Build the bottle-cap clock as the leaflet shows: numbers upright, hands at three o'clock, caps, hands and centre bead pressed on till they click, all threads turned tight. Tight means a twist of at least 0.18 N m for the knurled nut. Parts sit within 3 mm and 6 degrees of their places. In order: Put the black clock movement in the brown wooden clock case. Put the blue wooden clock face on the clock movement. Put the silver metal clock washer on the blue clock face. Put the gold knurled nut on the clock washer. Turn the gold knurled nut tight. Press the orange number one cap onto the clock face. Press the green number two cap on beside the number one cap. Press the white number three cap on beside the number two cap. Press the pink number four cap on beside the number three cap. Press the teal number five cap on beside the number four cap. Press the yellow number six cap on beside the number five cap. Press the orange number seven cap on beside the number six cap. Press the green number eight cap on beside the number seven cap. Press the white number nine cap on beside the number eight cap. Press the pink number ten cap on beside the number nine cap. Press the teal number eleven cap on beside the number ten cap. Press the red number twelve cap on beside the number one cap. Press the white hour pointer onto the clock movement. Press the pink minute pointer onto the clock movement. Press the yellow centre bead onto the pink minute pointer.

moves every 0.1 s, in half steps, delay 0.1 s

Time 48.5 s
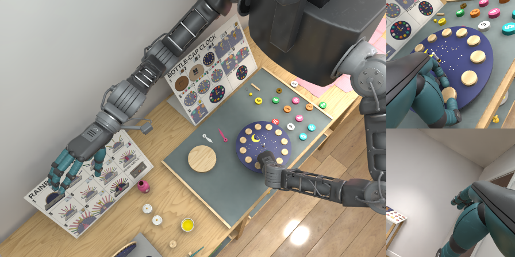C566 R422698304460567437457426448096t515488623i521606624m504606625r487607622e457741418 L554851358512599495526492404011t518469606i519431606m506455563r490462558e619751307

hold
hold
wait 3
L500502502498498500500
L502502502498496500500
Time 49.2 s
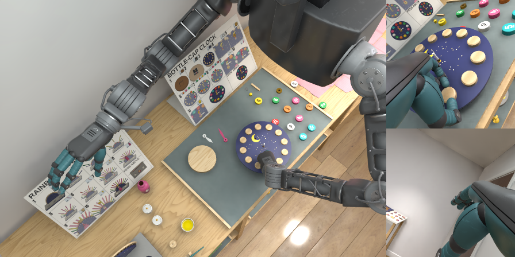C566 R422698304460567437457426448096t515488623i521606624m504606625r487607622e457741418 L554851357512599495526492404011t518469606i518431606m506455563r490462558e619751307

L502502502498494498500
L504502502498494498500
L504502504498494498500
L504502504496496496500
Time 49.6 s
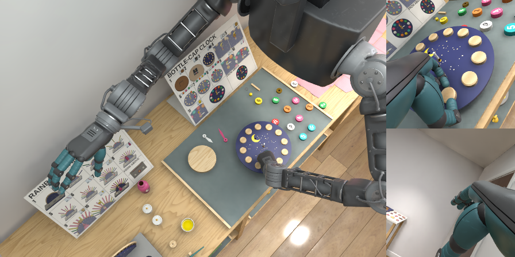C566 R422698304460567437457426448096t515488623i521606624m504606625r487607622e457741418 L554851358512599494530491405011t518469606i518431606m506455563r490462558e620751307

L502504502496496496500
L502504502496496496500
hold
L502504502498500498500
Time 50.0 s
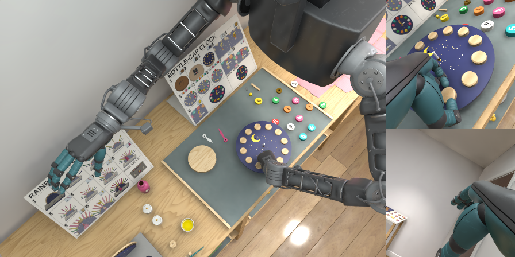C566 R422698304460567437457426448096t515488623i521606624m504606625r487607622e457741418 L555851358515599492532488406011t517470606i519431605m506455563r490462558e620751307

L500504500
L500504500498502498500
hold
hold
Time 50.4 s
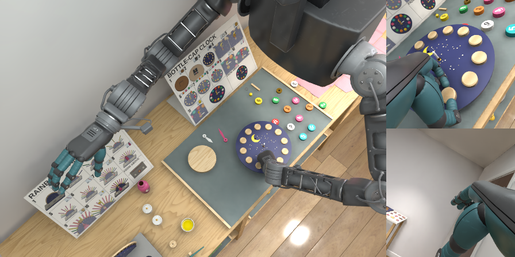C566 R422698304460567437457426448096t515488623i521606624m504606625r487607622e457741418 L555851358515598492531487406011t517470606i519432605m506455563r490462558e619752307

L502502500500498500500
L504502502
L504502502500496500500
L506502502498494500500
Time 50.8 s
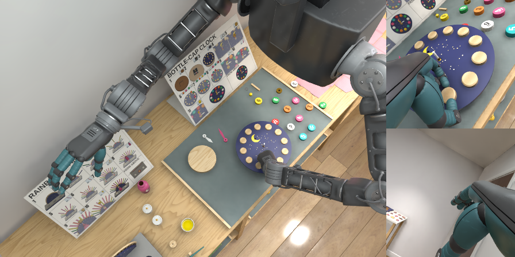C566 R422698304460567437457426448096t515488623i521606624m504606625r487607622e457741418 L555851358515598492532488406011t517470606i519432605m506455563r490462558e620751307

L506502502498494500500
L506502502500494500500
hold
L502502502
